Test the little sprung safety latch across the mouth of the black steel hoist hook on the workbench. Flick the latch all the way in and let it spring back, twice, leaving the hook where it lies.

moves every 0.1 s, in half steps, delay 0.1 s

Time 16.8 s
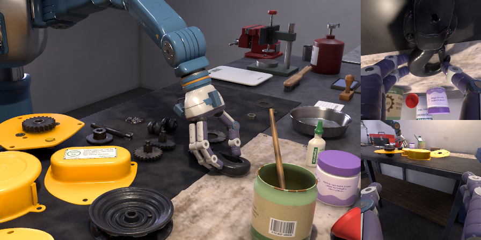C522 R294588422599505487487490401126t500425646i512574647m488574647e255532492 L523596442536589472570494571048t500539646i512474647m488474647e457520527

Lt500467488i500524490m500524490
Lt500472489i500529489m500528489
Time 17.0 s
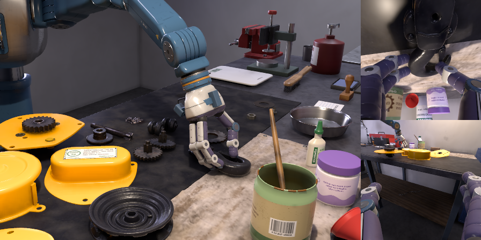C522 R294588421599505487487490401126t500425646i512574647m488574647e255532492 L524596441536589471570494571028t500524642i512478645m488479645e457520526

Lt500478492i500528490m500526491
L498504520
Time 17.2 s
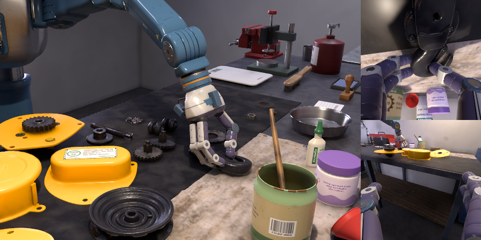C522 R294588421599505487487490401126t500425646i512574647m488574647e255532492 L524596441537589471570494571024t500523642i512481645m488482645e457520526

L498506520t500476491i500526490m500524491
L497508522t500475490m500522491
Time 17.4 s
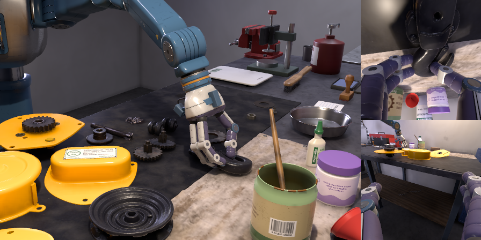C522 R294588422599505487487490401126t500425646i512574647m488574647e255532492 L524596441537589471570494571024t500524643i512482646m488484645e457521526

hold
L498512520
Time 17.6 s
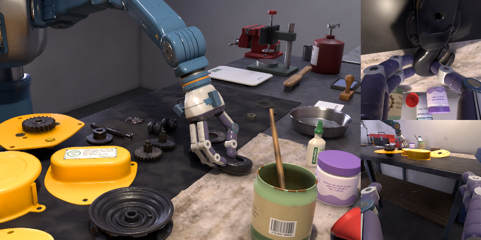C522 R294588422599505487487490401126t500425646i512574647m488574647e255532492 L524596441537588471570494571024t500524643i512482646m488484645e457520526

hold
L497514522
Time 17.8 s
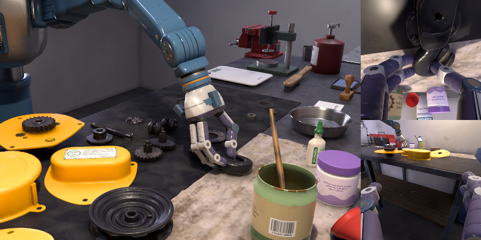C522 R294588422599505487487490401126t500425646i512574647m488574647e255532492 L524596441537588471570494571024t500524643i512482646m488484645e457521526

hold
L498516520
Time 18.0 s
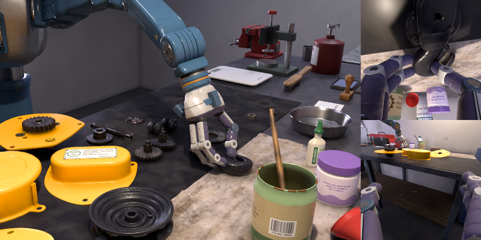C522 R294588422599505487487490401126t500425646i512574647m488574647e255532492 L524596441537588471570493571024t500524643i512482646m488484645e457520526

hold
hold
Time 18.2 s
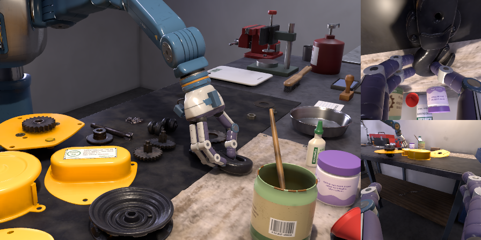C522 R294588422599505487487490401126t500425646i512574647m488574647e255532492 L524596441538588471570493571024t500524643i512482646m488484645e457521526

hold
L498508520t500487496i500513496m500511496
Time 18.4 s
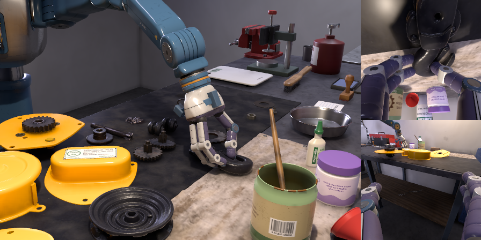C522 R294588422599505487487490401126t500425646i512574647m488574647e255532492 L524596441538588471570493571024t500524643i512482646m488484645e457521526

L498502520t500501500i500501500m500501500
L498494520t500502500i500498500m500498500
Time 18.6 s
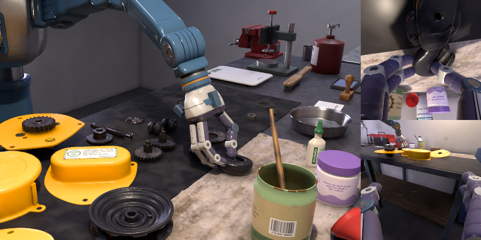C522 R294588421599505487487490401126t500425646i512574647m488574647e255532492 L524596442537589472570493571028t500527644i512480647m488483646e457521526

L497488522t500504500i500496499m500496500
L495480518t500507500i500487499m500485500
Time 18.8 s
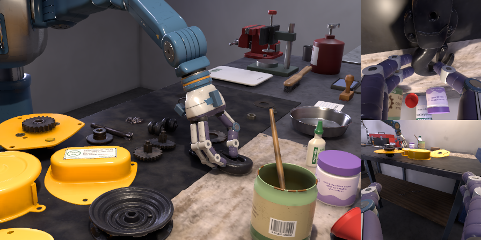C522 R294588422599505487487490401126t500425646i512574647m488574647e255532492 L524595442536589472570494571037t500532644i512476647m488480646e457520527

L494474515t500521501i500473499m500470500
L491466516t500534499i500458497m500462500
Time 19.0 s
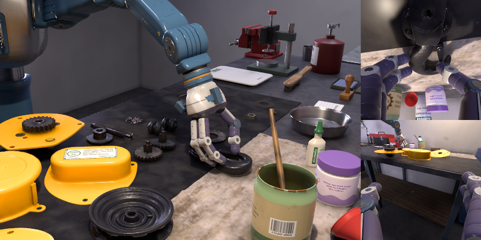C522 R294588422599505487487490401126t500425646i512574647m488574647e255532492 L524593442536589472570494571051t500537645i512468647m488470647e457519527

L491460520t500526500i500472499m500472500
L489448526t500510500i500487500m500485500
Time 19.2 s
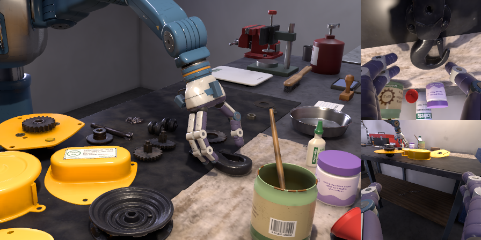C522 R294588421599505487487490401126t500425646i512574647m488574647e255532492 L523588443536589471570494571102t500562645i512441646m488445647e457516528

L486438534i500500501
L479432541m500499500
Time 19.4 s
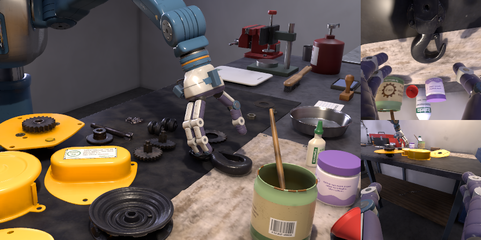C522 R294588422599505487487490401126t500425646i512574647m488574647e255532492 L522583444536589471570495571101t500560645i512441646m488442647e457510532

L474432545
L471436545
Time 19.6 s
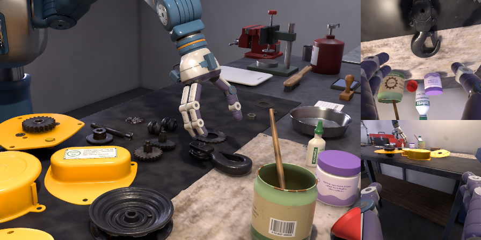C522 R294588422599505487487490401126t500425646i512574647m488574647e255532492 L518574449536589471570495571099t500559646i512442647m488442647e457502537

L471444545
L476454542
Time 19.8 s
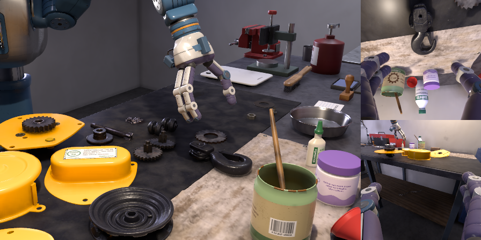C522 R294588422599505487487490401126t500425646i512574647m488574647e255532492 L516569452537588471570494571099t500559646i512442647m488442647e457496543

L479464537
L485476529
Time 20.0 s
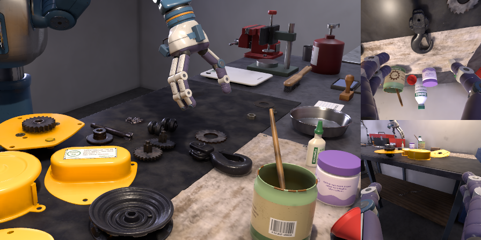C522 R294588422599505487487490401126t500425646i512574647m488574647e255532492 L514565455537589471570494571099t500559646i512442647m488442647e457492547

L493488520
hold
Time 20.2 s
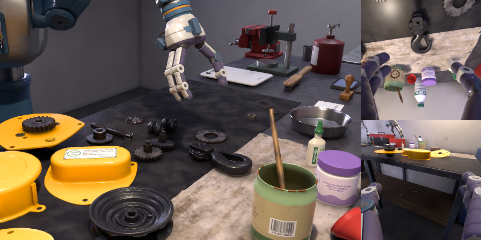C522 R294588422599505487487490401126t500425646i512574647m488574647e255532492 L513564456537589471570494571099t500559646i512442647m488442647e457491549

L499498509
hold
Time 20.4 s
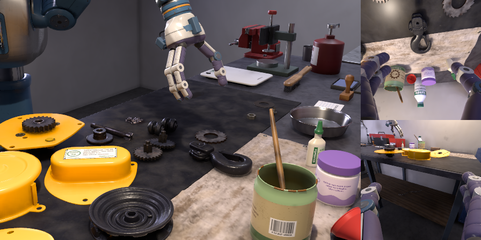C522 R294588422599505487487490401126t500425646i512574647m488574647e255532492 L513564456536589472570494571099t500559646i512442647m488442647e457491549

hold
hold
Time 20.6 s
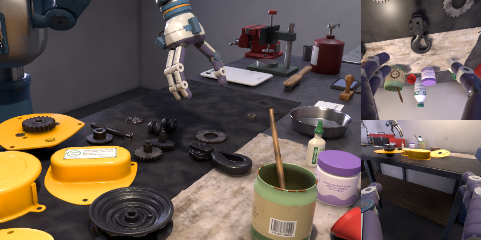C522 R294588422599505487487490401126t500425646i512574647m488574647e255532492 L513563456536589472570494571099t500559646i512442647m488442647e457491549

hold
hold
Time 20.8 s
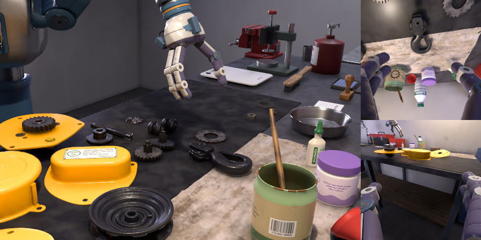C522 R294588422599505487487490401126t500425646i512574647m488574647e255532492 L513563456536589472570494571099t500559646i512442647m488442647e457491549

L499500509
hold
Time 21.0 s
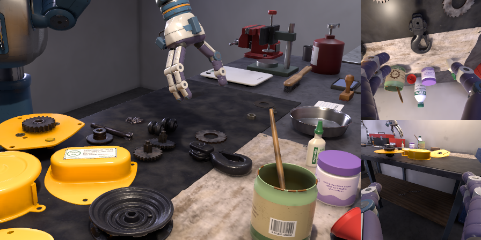C522 R294588422599505487487490401126t500425646i512574647m488574647e255532492 L513564456536589472570494571099t500559646i512442647m488442647e457491549

hold
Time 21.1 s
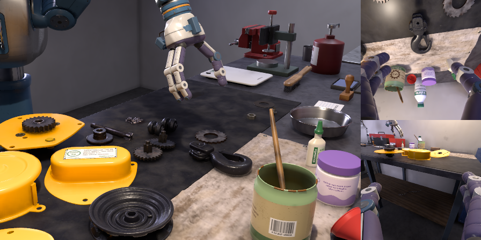C522 R294588422599505487487490401126t500425646i512574647m488574647e255532492 L513564456536589472570494571099t500559646i512442647m488442647e457491549

hold
hold
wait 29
done
